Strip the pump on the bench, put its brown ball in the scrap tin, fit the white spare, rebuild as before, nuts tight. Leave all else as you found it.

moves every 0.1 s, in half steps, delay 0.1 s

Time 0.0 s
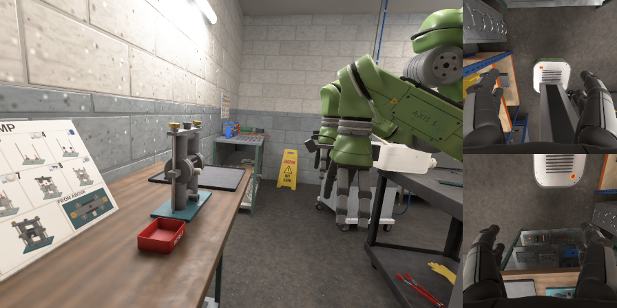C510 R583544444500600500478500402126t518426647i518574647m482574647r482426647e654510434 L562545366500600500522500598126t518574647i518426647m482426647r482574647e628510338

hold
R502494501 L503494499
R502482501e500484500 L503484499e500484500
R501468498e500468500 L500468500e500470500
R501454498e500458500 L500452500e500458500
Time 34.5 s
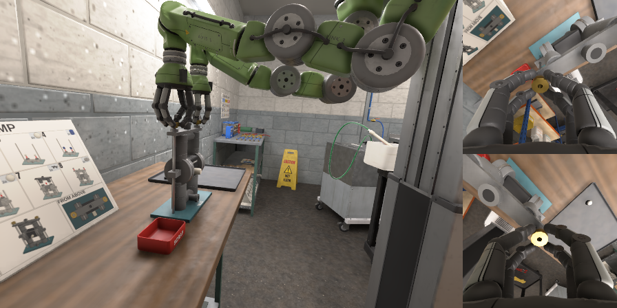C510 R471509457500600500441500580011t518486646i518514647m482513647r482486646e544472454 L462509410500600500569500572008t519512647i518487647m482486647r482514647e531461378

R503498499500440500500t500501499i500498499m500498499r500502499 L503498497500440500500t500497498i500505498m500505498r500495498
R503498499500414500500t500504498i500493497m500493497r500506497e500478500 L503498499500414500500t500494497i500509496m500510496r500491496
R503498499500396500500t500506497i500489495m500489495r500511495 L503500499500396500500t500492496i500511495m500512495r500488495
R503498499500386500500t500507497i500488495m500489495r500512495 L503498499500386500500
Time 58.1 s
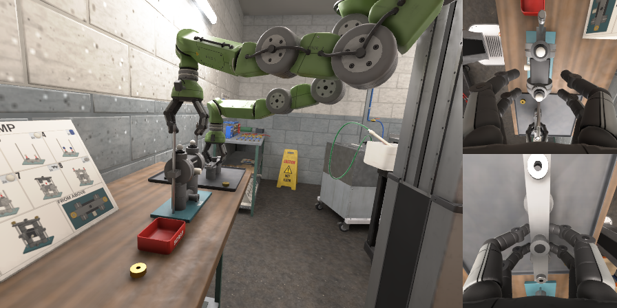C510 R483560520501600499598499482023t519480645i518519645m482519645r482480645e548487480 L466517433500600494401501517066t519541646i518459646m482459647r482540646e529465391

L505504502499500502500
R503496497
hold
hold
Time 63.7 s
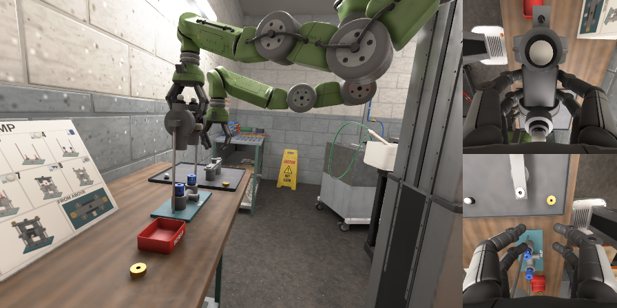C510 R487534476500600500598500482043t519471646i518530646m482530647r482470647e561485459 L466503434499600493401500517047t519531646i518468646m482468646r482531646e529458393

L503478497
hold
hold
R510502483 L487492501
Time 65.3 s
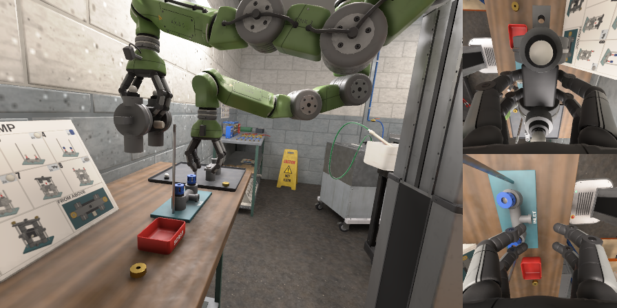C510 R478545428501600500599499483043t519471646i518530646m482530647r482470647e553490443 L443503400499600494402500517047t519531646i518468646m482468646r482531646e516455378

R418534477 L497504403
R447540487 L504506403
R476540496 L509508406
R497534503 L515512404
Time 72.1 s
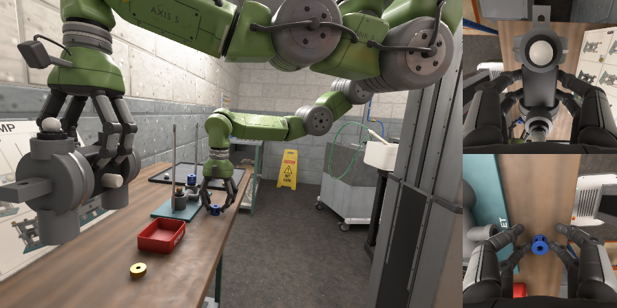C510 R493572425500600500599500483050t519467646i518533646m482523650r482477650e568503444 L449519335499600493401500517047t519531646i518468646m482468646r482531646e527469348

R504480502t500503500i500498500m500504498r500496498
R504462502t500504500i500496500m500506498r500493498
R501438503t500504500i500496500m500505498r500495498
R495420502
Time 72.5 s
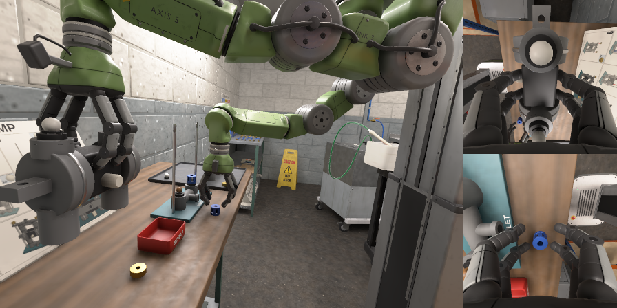C510 R493567425500600500599500483044t519470646i518531646m482527648r482473648e569502444 L449519335499600493401500517047t519531646i518468646m482468646r482531646e527469348

R478418501m500500499r500500499
R461434500
R435454499
R414474501
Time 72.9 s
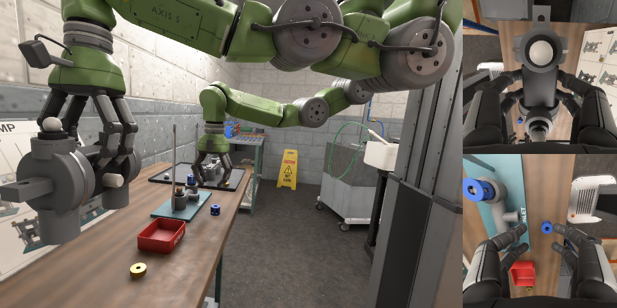C510 R487552425500600500599500483040t519472646i518528646m482528646r482472646e564496444 L450519335499600493401500517047t519531646i518468646m482468646r482531646e527469348

R406490500
R412504500
R440522502
R469536501
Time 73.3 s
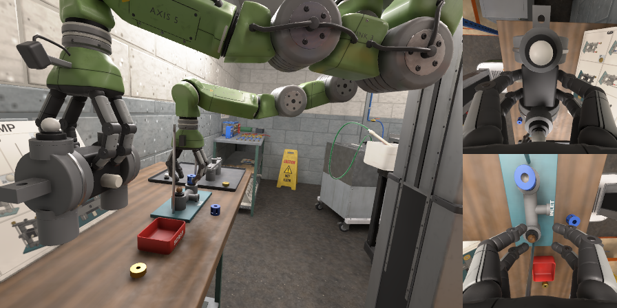C510 R466553424502600500599498483040t519472646i518528646m482528646r482472646e542488440 L449519335499600493402500517047t519531646i518468646m482468646r482531646e527469348

R492536503
R501526503 Lt499465485i501550473m501550474r501450473
hold
R506504501
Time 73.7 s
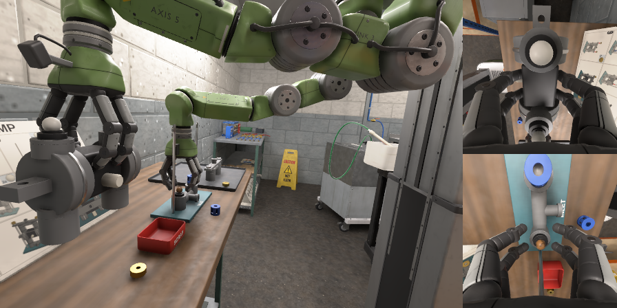C510 R465558425501600500599499483040t519472646i518528646m482528646r482472646e541489440 L449519335499600493402500517047t518531646i518468646m482468646r482531646e527469348

hold
R504500502
Rm500493500r500508500
Rm500495501r500505501
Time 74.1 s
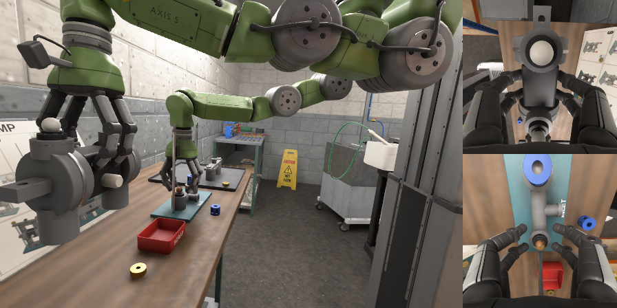C510 R465559424500600500599500483040t519472646i518528646m482528646r482472646e541489440 L449519335499600493401500517047t518531646i518468646m482468646r482531646e527469348

Rm500495501r500505501
Rm500495501r500505501
Rm500494501r500506501
Rm500494500r500506500
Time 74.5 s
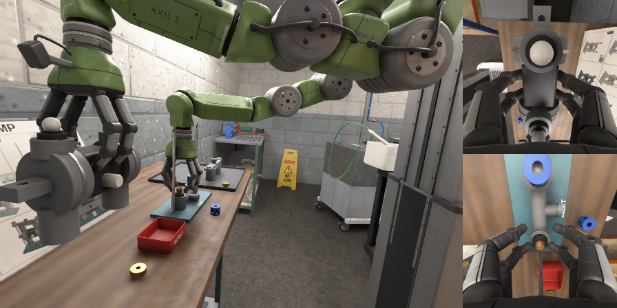C510 R465559424500600500599500483040t519472646i518528646m482521648r482479648e541489440 L449519335499600493401500517047t518531646i518468646m482468646r482531646e527469348

Rm500493500r500508500
Rm500492499r500508499
Rm500492499r500508499
Rm500491498r500509498
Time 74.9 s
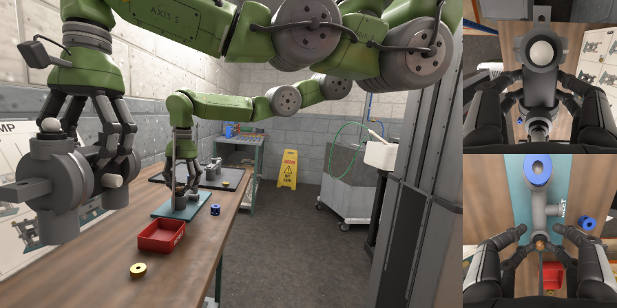C510 R465559424500600500599500483040t519472646i518528646m482516648r482485648e541489440 L449519335499600493401500517047t518531646i518468646m482468646r482531646e527469348

hold
Rr500509497
hold
hold
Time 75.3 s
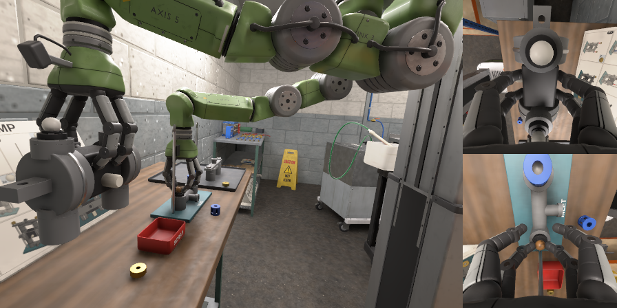C510 R465559424500600500599500483040t519472646i518528646m482516649r482485649e541489440 L449519335499600493401500517047t518531646i518468646m482468646r482531646e527469348

hold
R505498502
R507498503
hold
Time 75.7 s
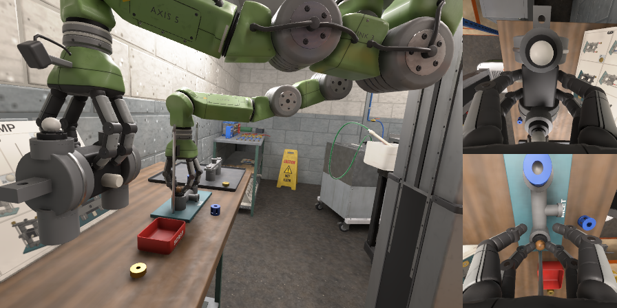C510 R465559424500600500599500483040t519472646i518528646m482516649r482485649e541489440 L449519335499600493401500517047t518531646i518468646m482468646r482531646e527469348

hold
hold
R505486502
R507472503
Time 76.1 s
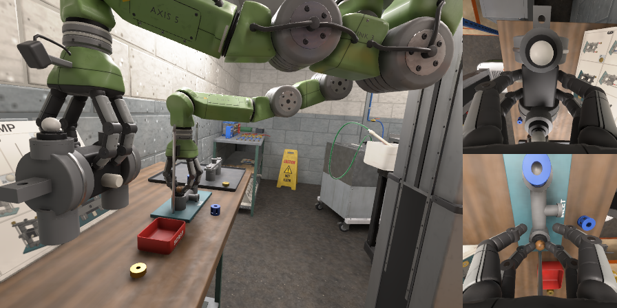C510 R465559424500600500599500483040t519472646i518528646m482515649r482485649e541489440 L449519335499600493401500517047t518531646i518468646m482468646r482531646e527469348

R517458501499498502500
R535458496500494500500
R567472488502484501500
R593490478502474501500
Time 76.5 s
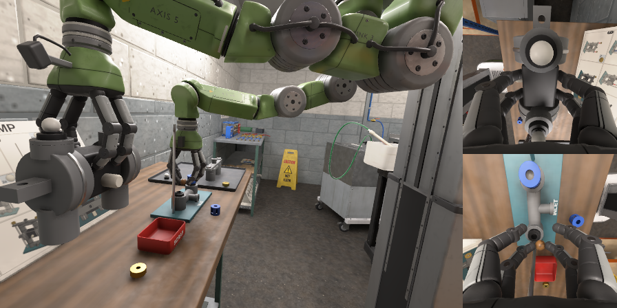C510 R472551423499600500599501488040t519472646i518528646m482516649r482485649e548491441 L449519335499600493401500517047t518531646i518468646m482468646r482531646e527469348

R596502462501464503500
R574504443503454508500
R534506419507444514500
R501508400510434517500
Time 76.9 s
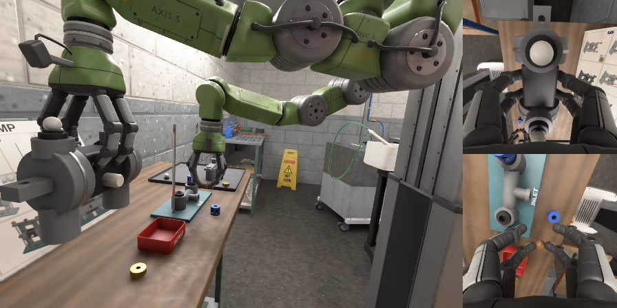C510 R486552411493600502598507520040t519472646i518528646m482516649r482485649e562496438 L450518335499600493401500517047t518531646i518468646m482468646r482531646e527469348

R479508390511428520500
R472510391514426522500
R461512401521418522500
R452516417525412522500
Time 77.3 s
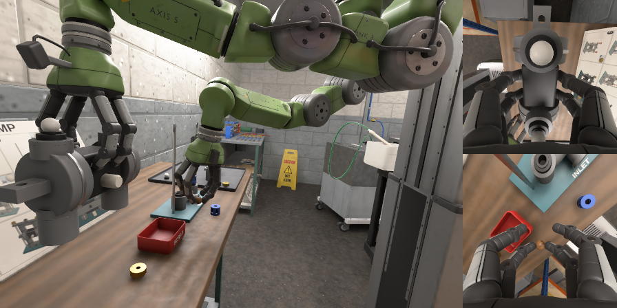C510 R480554391479598505577513562040t519472646i518528646m482516649r482485649e560495431 L449519335499600493401500517047t518531646i518468646m482468646r482531646e526469348

R443526435527412519500
R442538452526420516500
R452548470521442512500
R469556486512464508500
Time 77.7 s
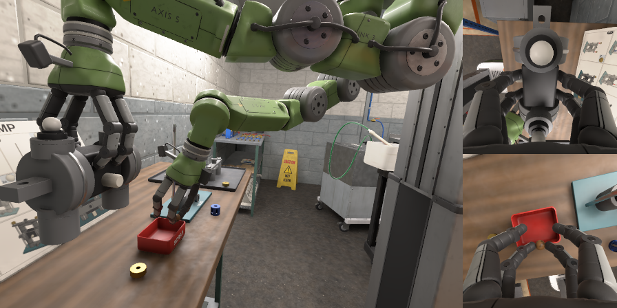C510 R467562378464593508525501597040t519472646i518528646m482516649r482485649e551490419 L449519335499600493401500517047t518531646i518468646m482468646r482531646e527469348

R484546497504484506500
R494532504
R500514504
hold
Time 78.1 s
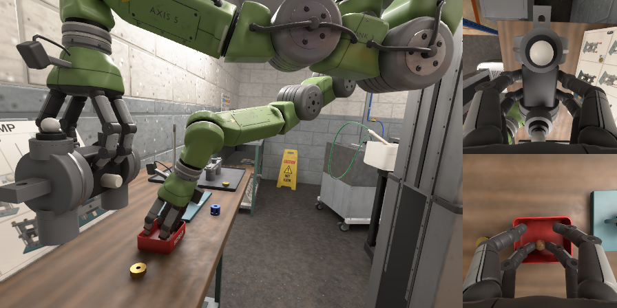C510 R464570377462592507518500598040t519472646i518528646m482516649r482485649e549490417 L449519335499600493401500517047t518531646i518468646m482468646r482531646e527469348

hold
hold
hold
R503498503500498500500
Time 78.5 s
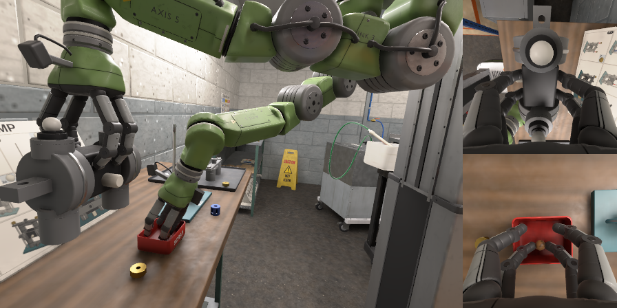C510 R464570377461592507518500598040t519472646i518528646m482516649r482485649e549491417 L449519335499600493401500517047t518531646i518468646m482468646r482531646e527469348

Rm500496499r500505499
R505498502500500500500m500499500r500501500
Rt500499500i500501500m500501500r500499500
R504496502t500498500i500502500m500502500r500498500
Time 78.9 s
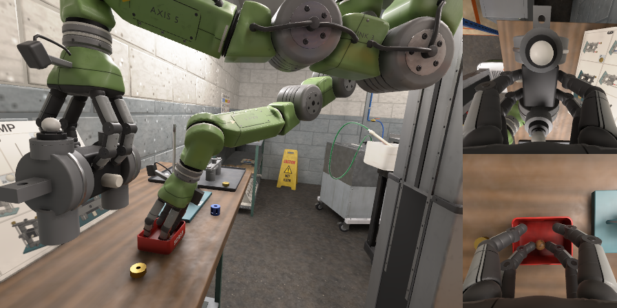C510 R464570377461592507517500598040t519472646i518528646m482517649r482484649e548491417 L449519335499600493401500517047t518531646i518468646m482468646r482531646e527469348

hold
Rt500501500i500499500
Rt500502500i500498500m500502499r500498499
Rt500503500i500497500m500506498r500494498
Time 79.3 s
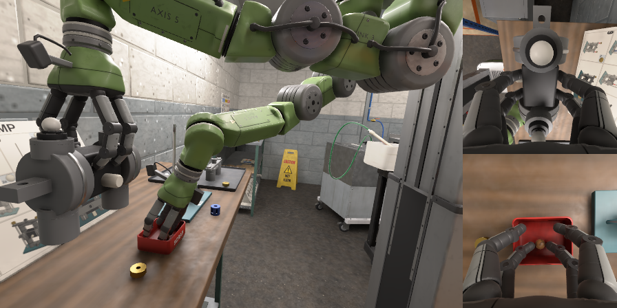C510 R463570377461592507517500598042t519471646i518529646m482518649r482483649e548490417 L449519335499600493401500517047t518531646i518468646m482468646r482531646e527469348

R507486503t500503500i500496500m500508498r500492498
R510468502r500492498
R517448506497504501500r500493499
R529432518494514499500m500501500r500498500
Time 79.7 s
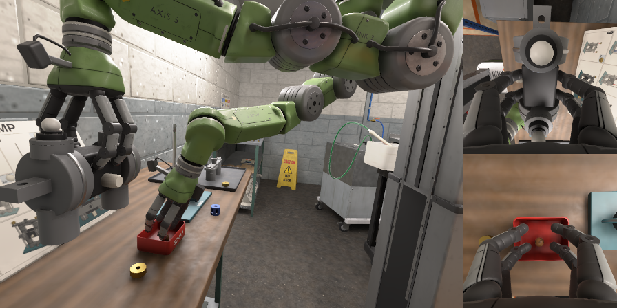C510 R464566377461592507517500598035t519475646i518525646m482525647r482475646e550491418 L449519335499600493401500517047t518531646i518468646m482468646r482531646e527469348

R546434540486532496500
R560448566478554495500r500501500
R568466587475566493500r500501500
R567472600475568491500r500501500
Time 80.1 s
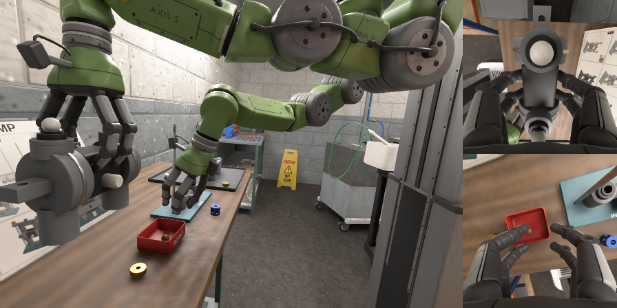C510 R474554387465593505544511589034t519475646i518525646m482526647r482474647e559494426 L449519335499600494401500517047t518531646i518468646m482468646r482531646e527469348

R557478609482554492500
R545484621489536495500
R536490630495520496500
R528492638
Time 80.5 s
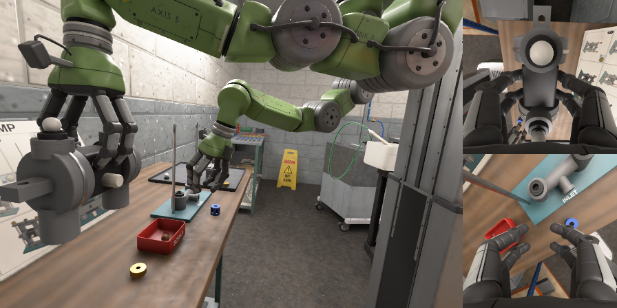C510 R485550409470595504570519568034t519475646i518525646m482526647r482475647e572499439 L449519335499600493401500517047t518531646i518468646m482468646r482531646e527469348

R525494640
R526494643
R526494643 Lt501465486i499550473m499550475r499450473
R523492644
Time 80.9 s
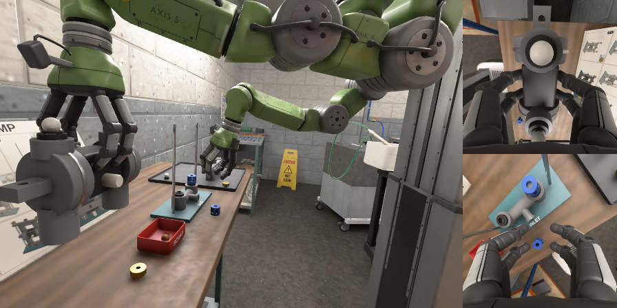C510 R490549437471596504572519567034t519475646i518525646m482526647r482475647e582501448 L449519335499600494401500517047t518531646i518468646m482468646r482531646e527469348

R522494641504500502500
R519494640
R501494630508494506500
R473496615514484513500
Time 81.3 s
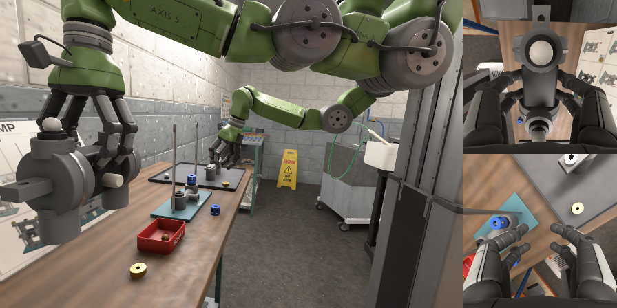C510 R493548466470595505571519568034t519475646i518525646m482526647r482475647e588501452 L449519335499600493401500517047t519531646i518468646m482468646r482531646e527469348

R438500595525474522500
R406500578535464529500
R387504566542462530500
R380508558543468530500
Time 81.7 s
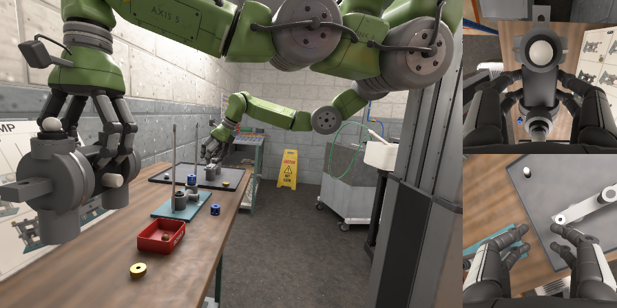C510 R478547484454588514552514584034t519475646i518525646m482526647r482475647e582502455 L449519335499600493401500517047t519531646i518468646m482468646r482531646e527469348

R379520551540480529500
R381534541530492526500
R387544533522502525500
R396550528514506522500e410482515 Le496498500
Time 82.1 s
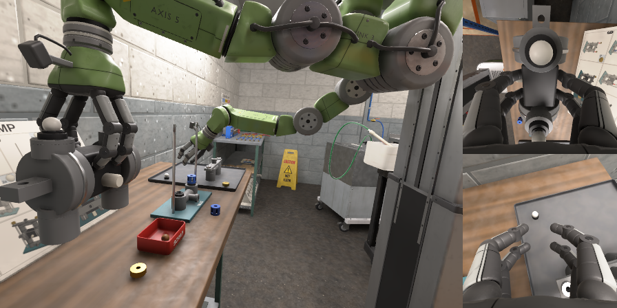C510 R449554495437572529542500591034t519475646i518525646m482526647r482475647e564504459 L449519335499600493402500517047t519531646i518468646m482468646r482531646e527469348

R414544521509508519500
R437532514507506514500
R464518506504504511500
R488504503
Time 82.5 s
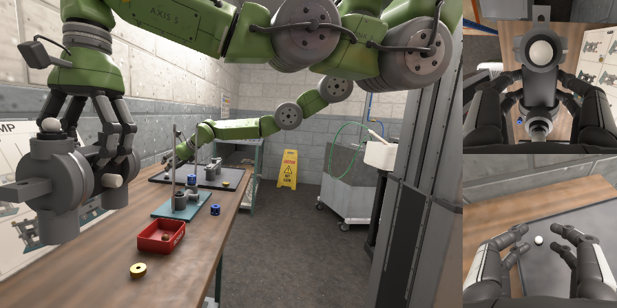C510 R435561499432565535545499589034t519475646i518525646m482526647r482475647e552500461 L449519335499600493402500517047t519531646i518468646m482468646r482531646e527469348

hold
hold
hold
R496516505
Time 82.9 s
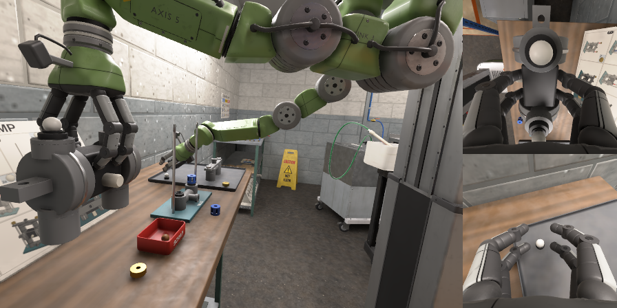C510 R434561499431563535546500589034t519475646i518525646m482526647r482475647e550500461 L450518335499600493401500517047t519531646i518468646m482468646r482531646e527469348

R490532509
R487534510
R492524508
R498512504
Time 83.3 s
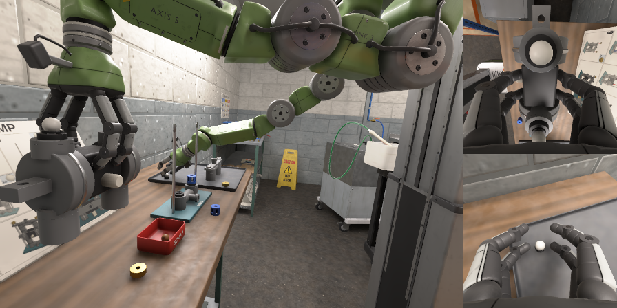C510 R431568500431563535546500589034t519475646i518525646m482526647r482475647e544498462 L449519335499600493401500517047t519531646i518468646m482468646r482531646e527469348

hold
hold
hold
hold
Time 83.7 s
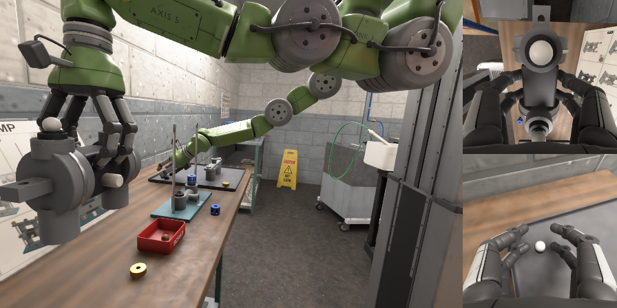C510 R431569500431563535546500589034t519475646i518525646m482526647r482475647e544498463 L450519335499600493401500517047t519531646i518468646m482468646r482531646e527469348

hold
hold
R504496500
hold
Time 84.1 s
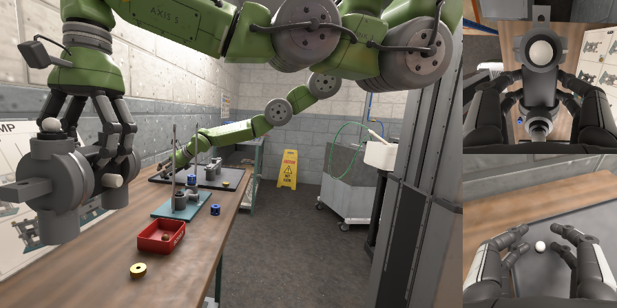C510 R431569500431563535546500589034t519475646i518525646m482526647r482475647e544498463 L449519335499600493401500517047t519531646i518468646m482468646r482531646e527469348

hold
hold
hold
Rm500495501r500505501
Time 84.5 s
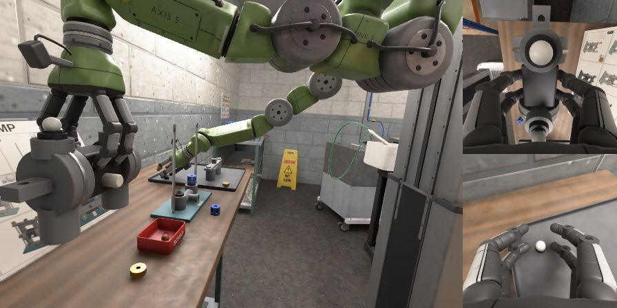C510 R431569500431563535546500589034t519475646i518525646m482526647r482475647e544498462 L449519335499600493401500517047t519531646i518468646m482468646r482531646e527469348

hold
Rm500494501r500505501
Rm500493500r500506500
Rm500492499r500507500
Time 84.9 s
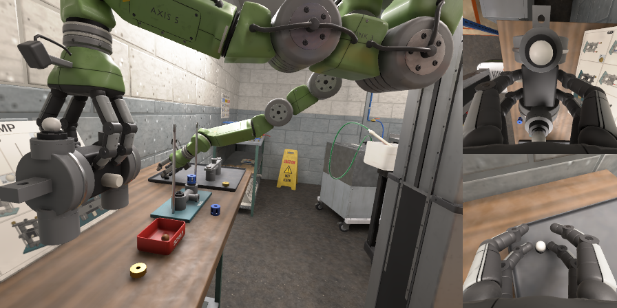C510 R431569500431563535546500589034t519475646i518525646m482520648r482480648e544498462 L449519335499600493401500517047t519531646i518468646m482468646r482531646e527469348

Rm500492499r500507500
Rm500492499r500508499
Rm500492499r500508499
Rm500491498r500509498
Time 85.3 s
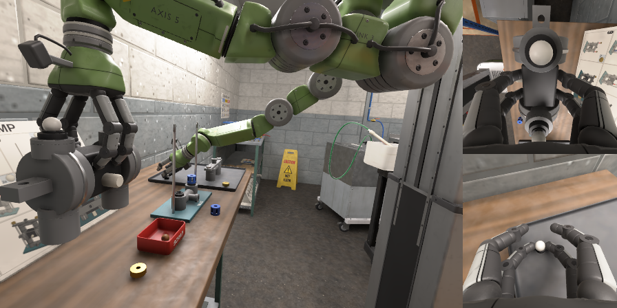C510 R431569500431563535546500589034t519475646i518525646m482516649r482484648e544498463 L449519335499600493401500517047t519531646i518468646m482468646r482531646e527469348

hold
Rm500490497
hold
R504494502
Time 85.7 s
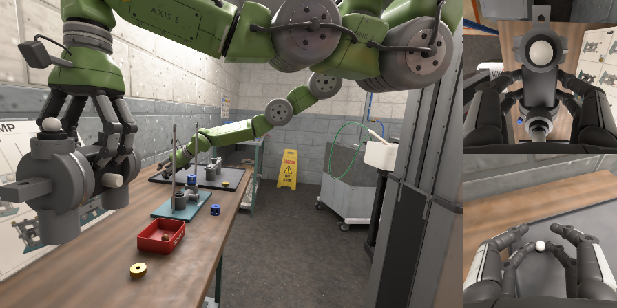C510 R431569500431563535546500589034t519475646i518525646m482516649r482485649e544498462 L449519335499600493401500517047t519531646i518468646m482468646r482531646e527469348

R509480500
R519462497498498499500
R543446491498498495500
R570436485496496489500
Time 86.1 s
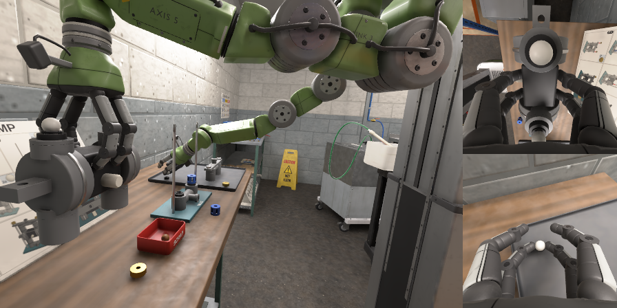C510 R434562499432565534545500589034t519475646i518525646m482515649r482485649e551500461 L449519335499600493401500517047t519531646i518468646m482468646r482531646e527469348

R597436480494492484500
R614438476490490483500
R622448471485494480500
R622458467477502479500
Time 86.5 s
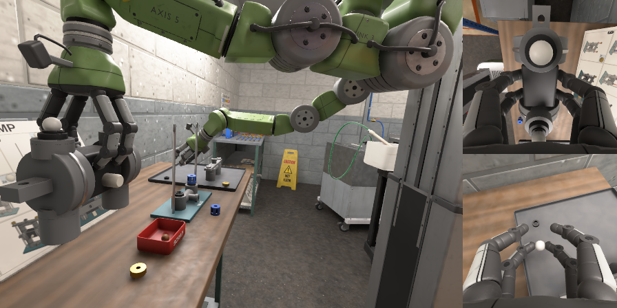C510 R453551494437573527540501591034t519475646i518525646m482515649r482485649e565502458 L450519335499600493401500517047t519531646i518468646m482468646r482531646e527469348

R620474462468516475500
R621486455458528470500
R622494452457538468500
R616498447459544464500
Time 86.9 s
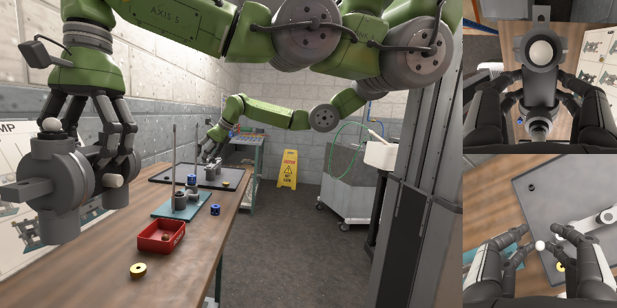C510 R481547484457589513556516581034t519475646i518525646m482515649r482485649e583500454 L449519335499600493401500517047t519531646i518468646m482468646r482531646e526469348

R593500434465550467500
R565502417468556468500
R529506397475562473500
R497506380480566476500
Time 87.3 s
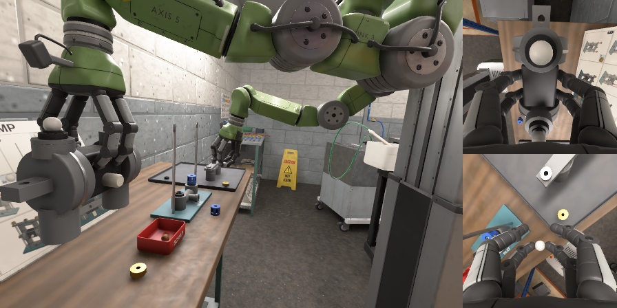C510 R496547469477597505582517555034t519475646i518525646m482515649r482485649e586498453 L450518335499600493401500517047t519531646i518468646m482468646r482531646e526469348

R481506371484570477500
R473506370487570481500
R465506377490564483500
R452504391493554486500
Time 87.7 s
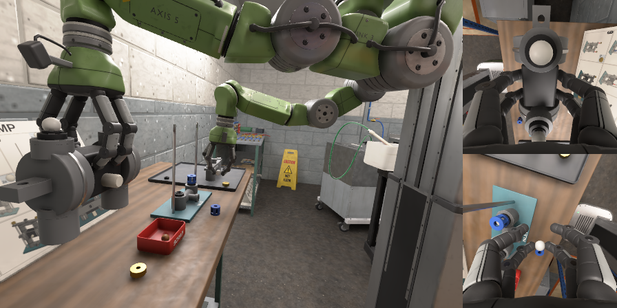C510 R491549443493600502599507508034t519475646i518525646m482515649r482485649e575497450 L449519335499600493402500517047t519531646i518468646m482468646r482531646e526469348

R429502418494538489500e393468465 Le496498500
R407502443496524494500
R404506466
R415516480
